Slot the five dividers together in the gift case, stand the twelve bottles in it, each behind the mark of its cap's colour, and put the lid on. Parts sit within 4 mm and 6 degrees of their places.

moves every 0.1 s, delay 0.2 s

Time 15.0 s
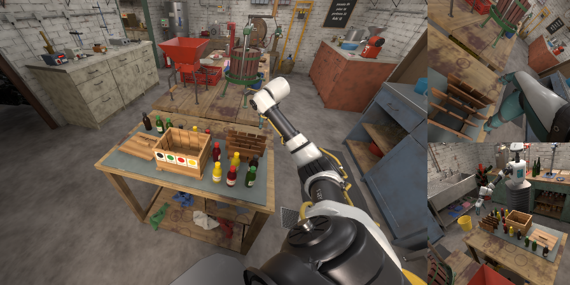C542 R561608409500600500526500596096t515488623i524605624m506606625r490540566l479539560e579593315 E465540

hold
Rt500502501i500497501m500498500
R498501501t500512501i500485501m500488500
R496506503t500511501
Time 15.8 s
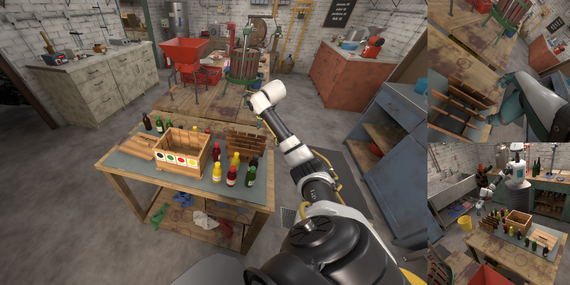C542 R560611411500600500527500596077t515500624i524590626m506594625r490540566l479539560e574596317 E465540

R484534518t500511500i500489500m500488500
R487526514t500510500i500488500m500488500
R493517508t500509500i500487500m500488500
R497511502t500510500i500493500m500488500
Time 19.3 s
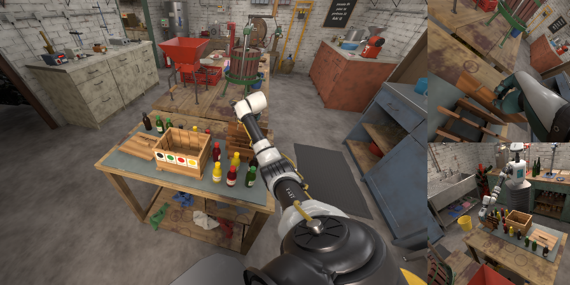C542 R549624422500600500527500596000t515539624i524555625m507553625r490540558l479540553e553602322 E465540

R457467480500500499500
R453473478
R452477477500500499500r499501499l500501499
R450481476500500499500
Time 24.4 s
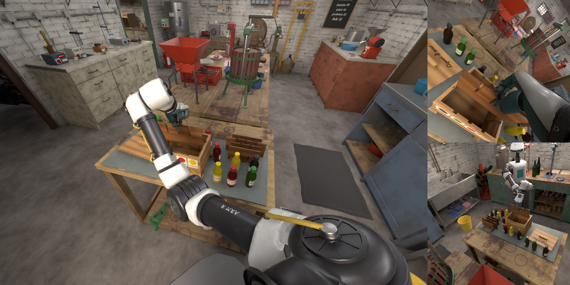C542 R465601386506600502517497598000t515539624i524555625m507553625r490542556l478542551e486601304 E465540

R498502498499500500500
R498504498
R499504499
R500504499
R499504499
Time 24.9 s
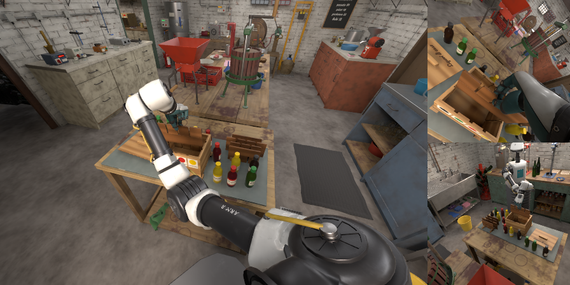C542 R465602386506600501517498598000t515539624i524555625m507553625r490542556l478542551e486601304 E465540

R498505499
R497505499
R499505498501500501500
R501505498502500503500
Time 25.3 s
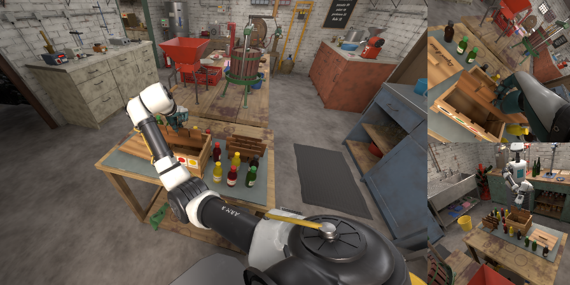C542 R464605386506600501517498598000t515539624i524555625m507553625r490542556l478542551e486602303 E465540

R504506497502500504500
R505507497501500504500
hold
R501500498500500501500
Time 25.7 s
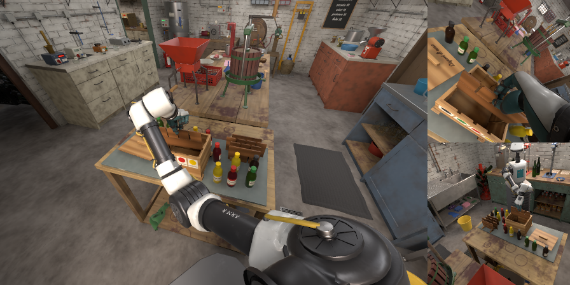C542 R465608386503600503517497598000t515539624i524555625m507553625r490542556l478542551e488605302 E465540

hold
hold
hold
R500505499
R500513499
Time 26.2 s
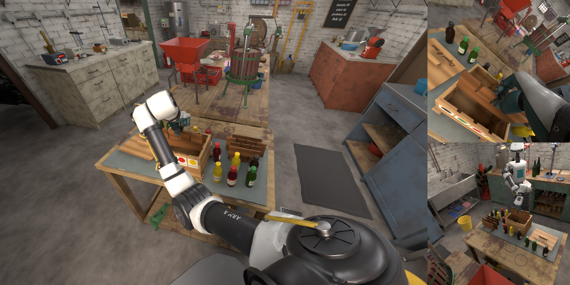C542 R465609386500600503517497598000t515539624i524555625m507553625r490542556l478542551e489607301 E465540

R500524499
R500533498
R500539498
R500540498
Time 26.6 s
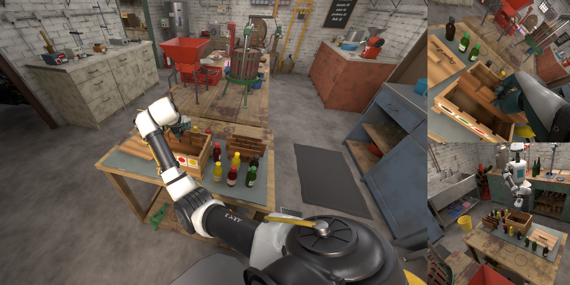C542 R465616386500600503517497598000t515539624i524555625m507553625r490542556l478542551e490609300 E465540

R499537499
R499534499
R500525498
R500515498
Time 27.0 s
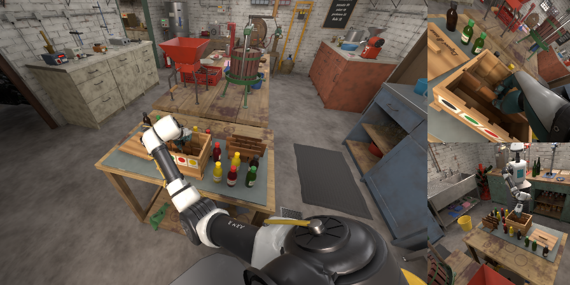C542 R465631386500600503517497598000t515539624i524555625m507553625r490542556l478542551e494615295 E465540

R500506498
hold
hold
Rt501506498i500497499m499497499
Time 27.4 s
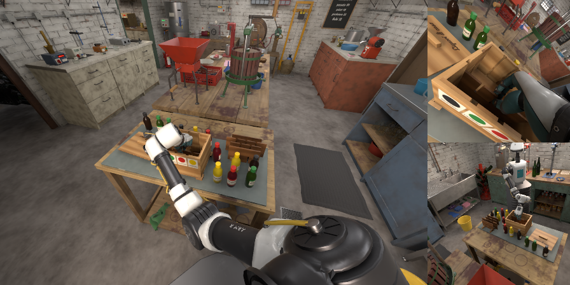C542 R465639386500600503517497598000t515539624i524555625m507553625r490542556l478542551e495618293 E465540

Rt499500500i500499500m500499500
Rt500498500i500502500m500502500
Rt500496500i500504500m500504500
Rt500495500i500506500m500508500r500499502l500499501
Ri500504500m500506500r500499506l501498505
Rr500499505l500499503
R499498499l501498505
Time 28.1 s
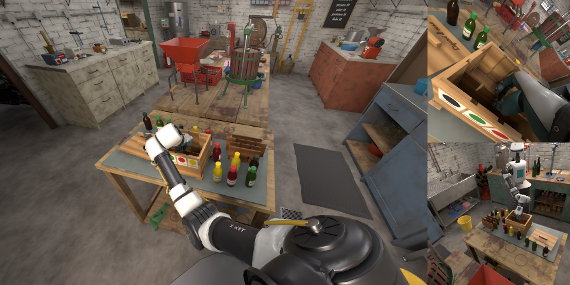C542 R465639386500600503517497598008t515535624i524559626m507558626r490542556l478542551e495618293 E465540

R499494499r500500502l501499504
R499487499
R504476500r500500502
R512467502r500500502l500500502
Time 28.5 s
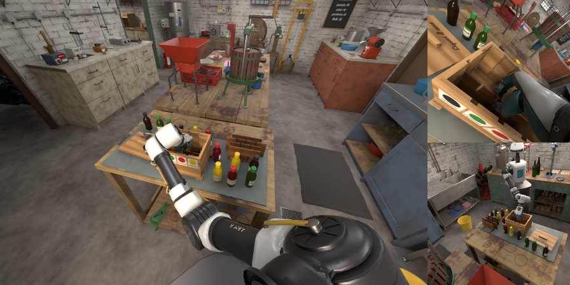C542 R465638386500600503517497598013t515533625i524561626m507561626r490541562l478539557e495618293 E465540

R526464506500501500500r500500502
R540469509500502500500r500500502
R550478512499502500500
R554487513499502500500
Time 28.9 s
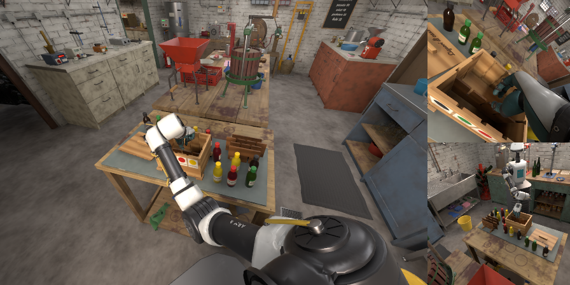C542 R470627387500600503518497598013t515533625i524561626m507561626r490541564l478539560e496616297 E465540

R556493514499502500500
R556497513499502500500
R556499513500502500500
R556502513500503500500
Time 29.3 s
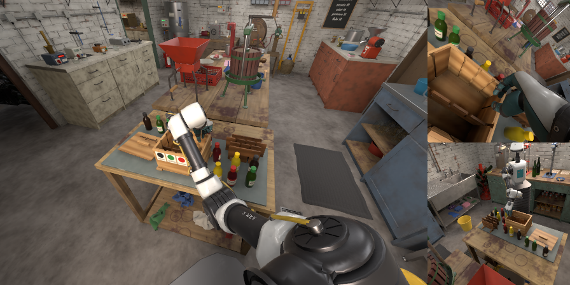C542 R491622393500600502520498598013t515533625i524561626m507561626r490541566l478539560e511617305 E465540

R556504514
R555505514499502500500
R555506513499502500500
R555508513500503500500
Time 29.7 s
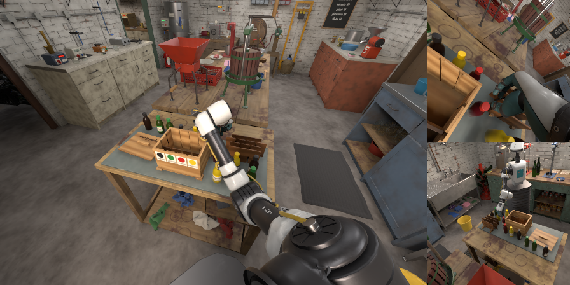C542 R514623398500600501524499597013t515533625i524561626m507561626r490541566l478539560e533618311 E465540

R552508512
R547508511500502500500
R538507508
R525505505
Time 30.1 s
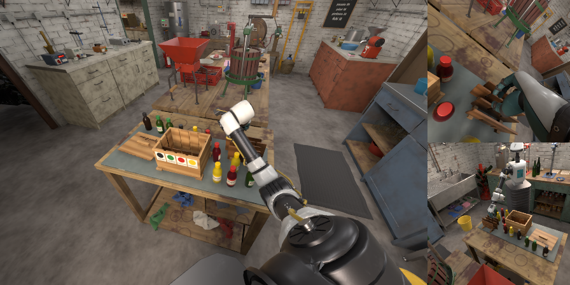C542 R533626403500600500526500597013t515533625i524561626m507561626r490541566l478539560e556613312 E465540

R514505503
R505506501
R501505499
hold
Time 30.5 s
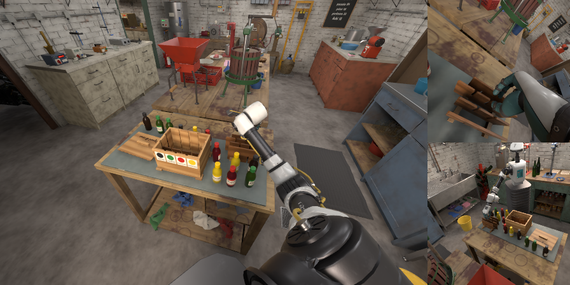C542 R547630407500600500527500596013t515533625i524561626m507561626r490541566l478539560e566609311 E465540

R500500498
hold
hold
R499498499
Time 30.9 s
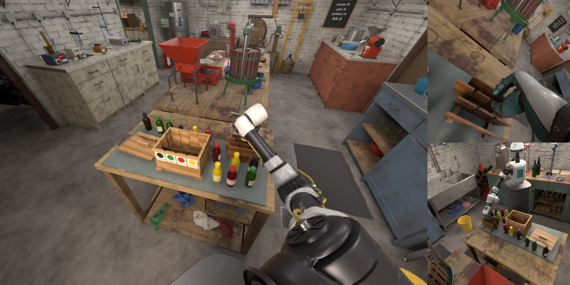C542 R547632407500600500527500596013t515533625i524561626m507561626r490541566l478539560e567609310 E465540

hold
hold
hold
R499502498
R499507498
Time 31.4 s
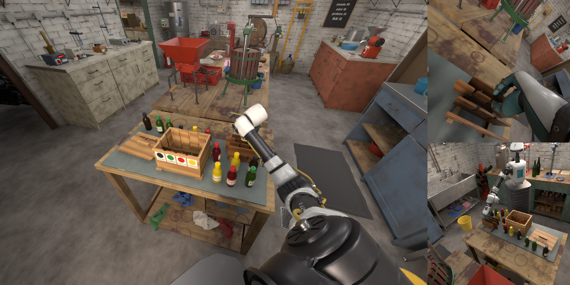C542 R547632407500600500527500596013t515533625i524561626m507561626r490541566l478539560e566610310 E465540

R499512498
R499514498t500506500i500494500m500494500
R499512498
R499508498t500506500i500494500m500494500
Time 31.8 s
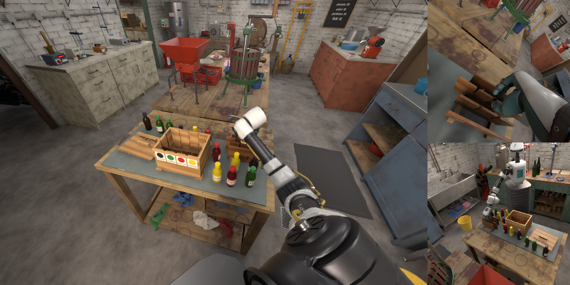C542 R547636407500600500527500596013t515533625i524561626m507561626r490541566l478539560e566611309 E465540

R499503499t500505500i500494500m500494500
Rt500502499i500498499m500499499
Rt501507497i499497498m499498498r500500499l501500499
Rt502512495i498496497m499496497r500500497l501500497
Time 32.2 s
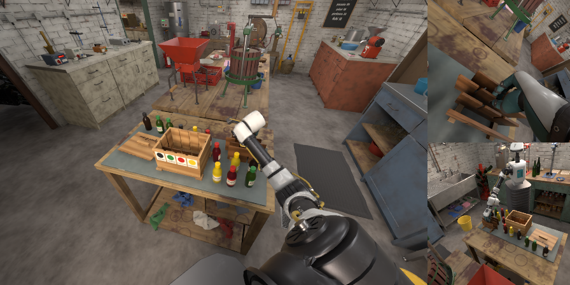C542 R547639407500600500527500596002t515538625i524554627m507554626r490541566l478539560e565612308 E465540

hold
Ri499494498r500500497l501500497
Ri499494498r500500497l501500497
Rm500495498
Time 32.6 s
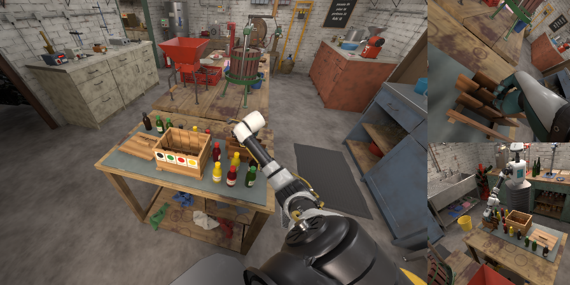C542 R547640406500600500527500596000t515540624i524555625m506555625r490540563l479539557e565612308 E465540

R500497498r500501497l500500498
R500490498r500501497l500500498
R500481499l500500498
R498468499r500501498l500501498
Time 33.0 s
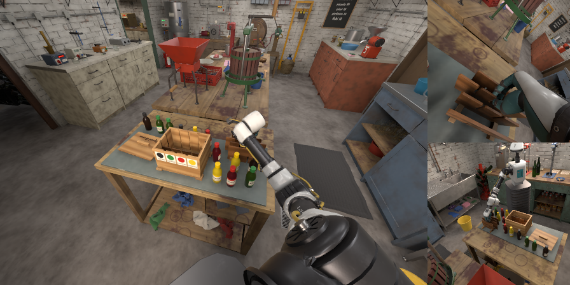C542 R547639406500600500527500596000t515539624i524555625m507555625r490541560l479539555e565612308 E465540

R495457498
R487448498
R478446497500499499500r500501499l500501499
R467449495
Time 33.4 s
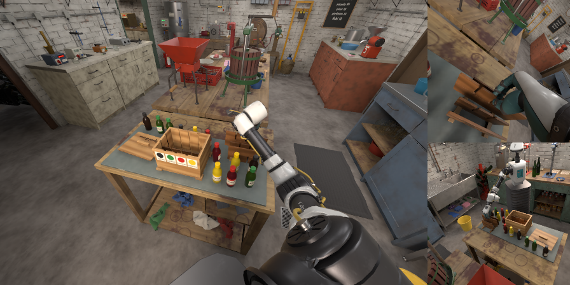C542 R546626406500600500527500596000t515539624i524555625m507554625r490542557l478540552e566609311 E465540

R459455494500500498500
R451463493
R446468493500500498500
R444474492
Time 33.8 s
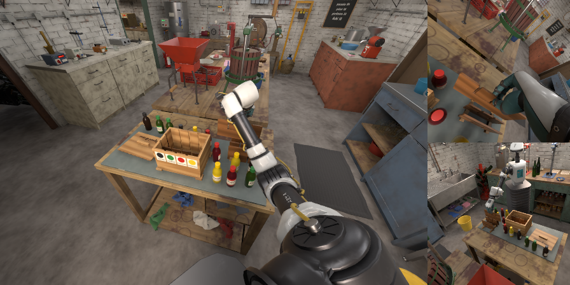C542 R532608405501600501527499596000t515539624i524555625m507554625r490543556l478541551e551607319 E465540

R443479492500500498500
R442484492
R441487492501500498500
R441490492
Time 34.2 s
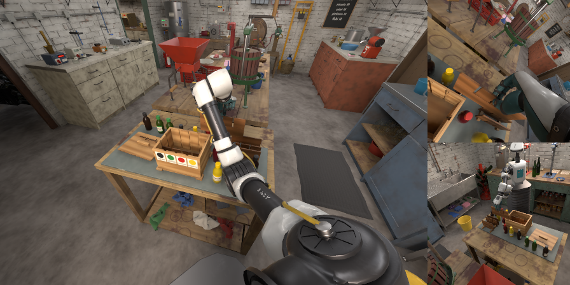C542 R513599403503600500527499596000t515539624i524555625m507554625r490543556l478541551e523604322 E465540

R441493491
R442496492500500499500
R444498492500499498500
R453499493
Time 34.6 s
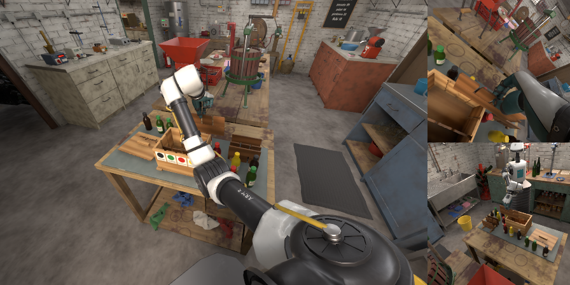C542 R487595400505600501527498596000t515539624i524555625m507554625r490543556l478541551e502598318 E465540

R465500494
R480502496
R490503498
R497503499
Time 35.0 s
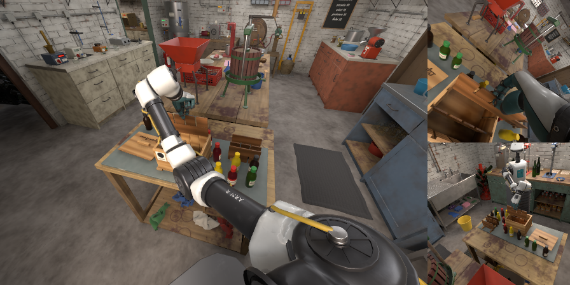C542 R470596398507600501526497596000t515539624i524555625m507554625r490543556l478541551e490592314 E465540

R499503498
R500503498
R500502498
hold
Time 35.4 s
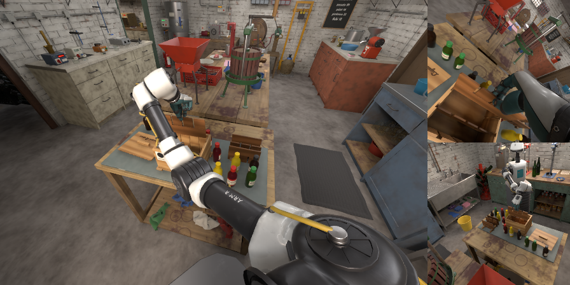C542 R468598398507600501526497596000t515539624i524555625m507554625r490543556l478541551e488592313 E465540

hold
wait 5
R500500499501499499500
R500503499502498498500
R499505499
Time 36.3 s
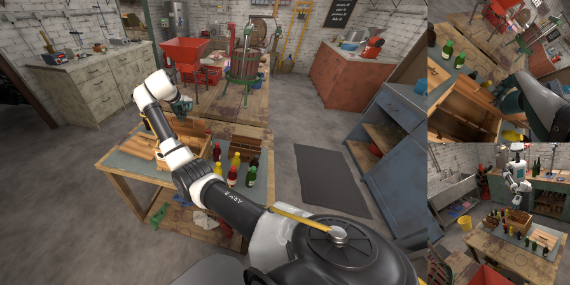C542 R468599398507600501526497596000t515539624i524555625m507554625r490543556l478541551e488593313 E465540

R499504499
R499504498
R498504498
R497505499
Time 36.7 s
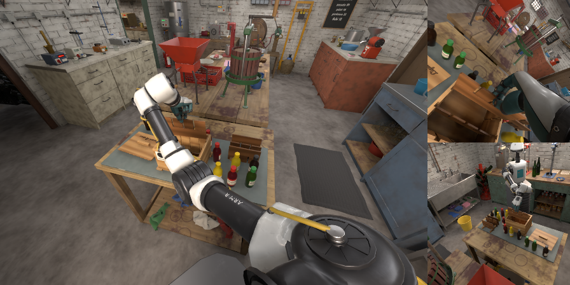C542 R468601399509600503525495597000t515539624i524555625m507554625r490543556l478541551e489594312 E465540

R496505499501500501500
R499506499501500502500
R502505498501500503500
R505506497501500504500
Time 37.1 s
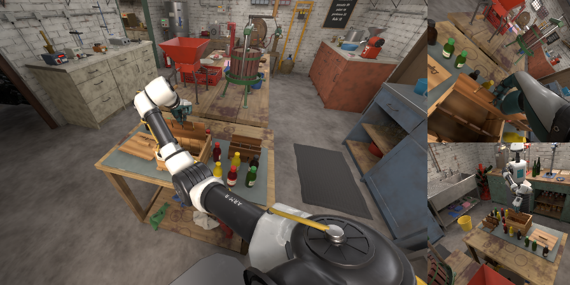C542 R467604399508600503525495597000t515539624i524555625m507554625r490543556l478541551e489596311 E465540

R505506497501500504500
R504504497501500503500
Ri498493497m499495497
hold
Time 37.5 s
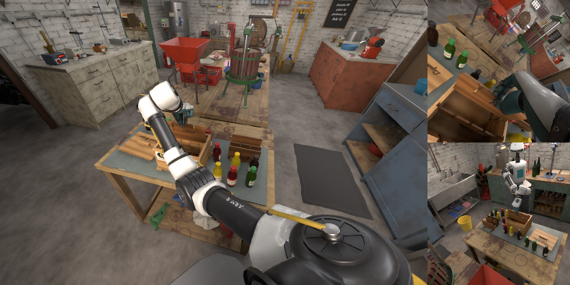C542 R469607398503600504525495597000t515539624i524555625m507554625r490543556l478541551e491600310 E465540

hold
hold
R500504499
R500512499
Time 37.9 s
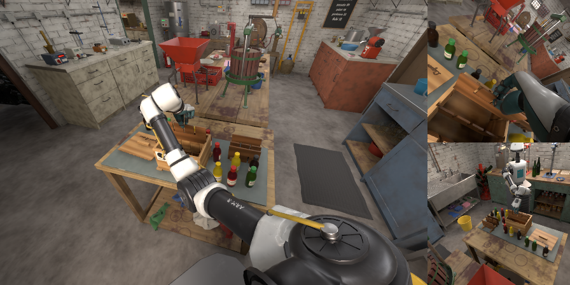C542 R469608398502600505525495597000t515539624i523554625m506554625r490543556l478541551e492601310 E465540

R500525499
R500533498
R500539498
R499540498
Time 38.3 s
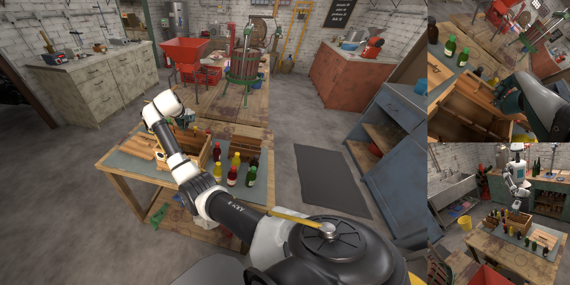C542 R469615399502600505525495597000t515539624i523554625m506554625r490543556l478541551e492603309 E465540

R500538499
R500534499
R500525498
R499515498
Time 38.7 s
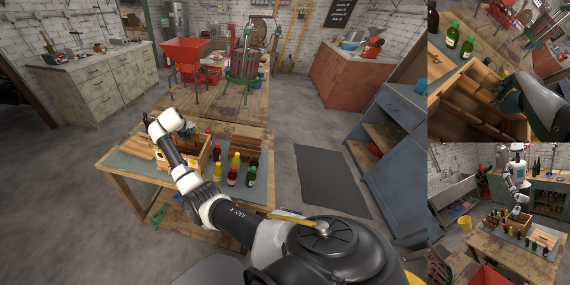C542 R469629398502600504525495597000t515539624i523554625m506554625r490543556l478541551e495609305 E465540

hold
R500500499
hold
hold
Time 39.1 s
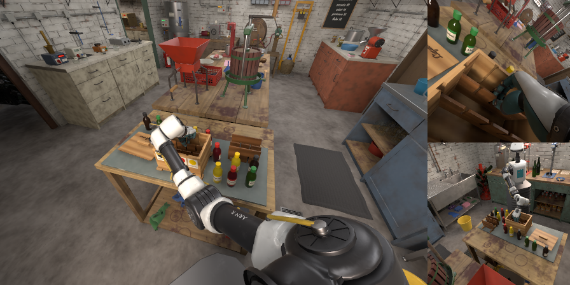C542 R469637398502600505525495597000t515539624i523554625m506554625r490543556l478541551e497612303 E465540

Rt501505499i499497499m500498499
Rt500499500i500500501m500499500
Rt500498500i500502500m500502500
Rt500496500i500504500m500504500
Ri500505500m500504500
Ri500503500m500504500r500499501l500499501
Rt500498500i500502500r500499504l500499504
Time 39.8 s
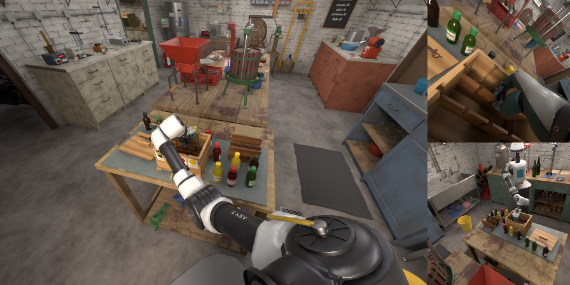C542 R469637399502600505525495597006t515536624i523557625m506557625r490543556l478541551e497612303 E465540

Rl500499503
R499494498t500498500i500502500m500502500r500499507l501499506
R499488498l501499504
R504478500r500499505l501499504
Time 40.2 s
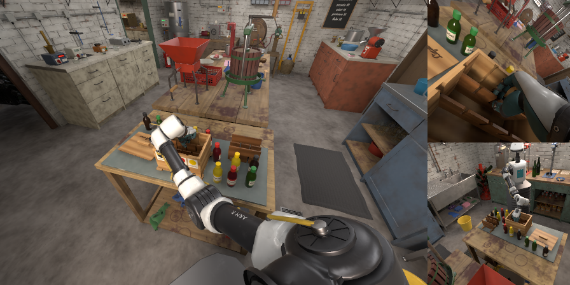C542 R469637399502600505525495597011t515534624i523560625m506560625r490541560l478540555e497612303 E465540

R511467501
R524464504
R538470507499500500500
R549480509499501500500
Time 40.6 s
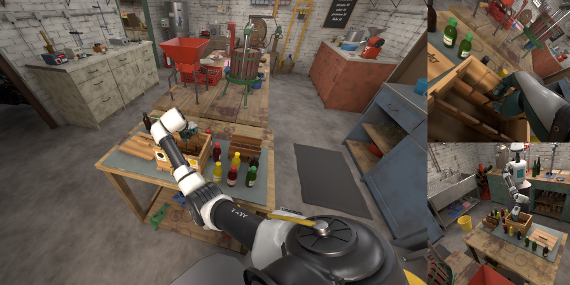C542 R471630399502600505525495597014t514533624i523562625m506562625r490540566l479539559e497610305 E465540

R554488510499501500500
R555494510499501500500
R556498511
R555501511499500501500
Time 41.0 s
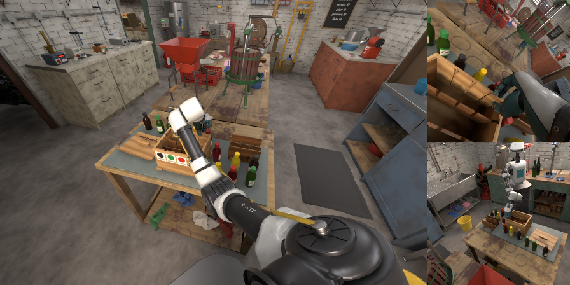C542 R488622402502600504526496597014t514533624i523562625m506562625r490540566l479539559e508611311 E465540

R555503510499500501500
R555504510499501500500
R555506510499501500500
R555507511
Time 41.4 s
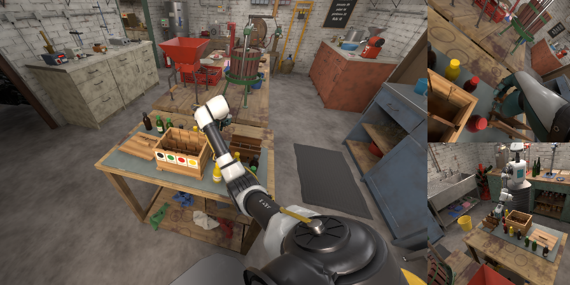C542 R513623407501600502526498597014t514533624i523562625m506562625r490540566l479539559e527613315 E465540

R555509510499501500500
R551508509
R546508508
R537506506500500501500
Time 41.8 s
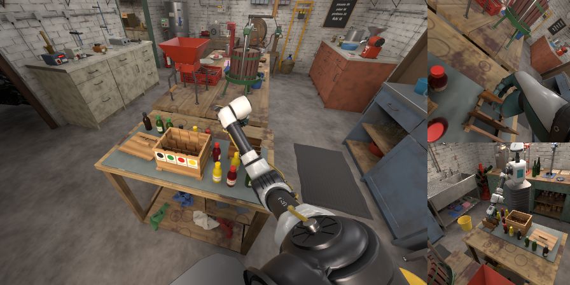C542 R535626412501600500527500596014t514533624i523562625m506562625r490540566l479539559e547611317 E465540

R526505504
R515504502500500500500
R506506500
R501505499
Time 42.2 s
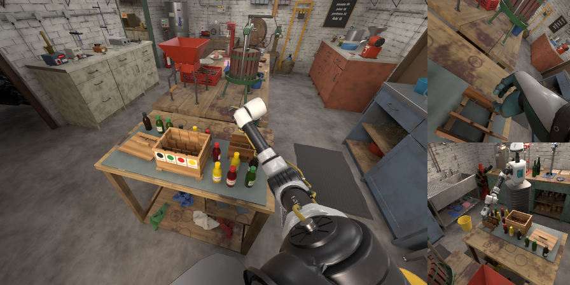C542 R548629414500600500527500596014t514533624i523562625m506562625r490540566l479539559e559607316 E465540

hold
hold
hold
hold
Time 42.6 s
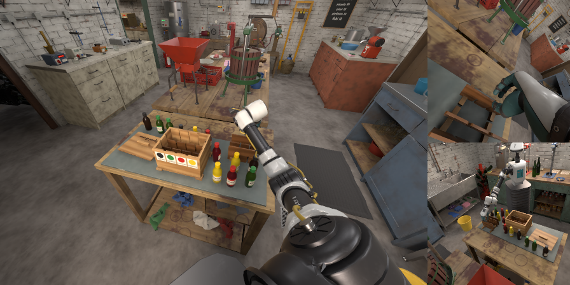C542 R550632415500600500527500596014t514533624i523562625m506562625r490540566l479539559e560607315 E465540

hold
R499502498
R499508498
R499514498
R499516498t501504500i500495500m500496500
R499514498
